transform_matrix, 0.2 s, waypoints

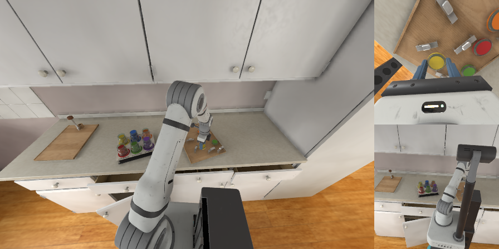R -150 -502 64, 0 1 -100, -40 -92 -1, 47. Base. Head -87 41. Camera -73 65 742, 4 -75 -66, -100 -5 0
matrix: 0.916 -0.401 0.002 -0.150 -0.401 -0.916 0.010 -0.502 -0.002 -0.010 -1.000 0.064; gripper: 0.047
base: 0.000 0.000 0.000
head: -1.517 0.714

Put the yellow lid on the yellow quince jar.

matrix: 0.894 -0.448 0.003 -0.125 -0.448 -0.894 0.009 -0.503 -0.002 -0.010 -1.000 0.107; gripper: 0.039
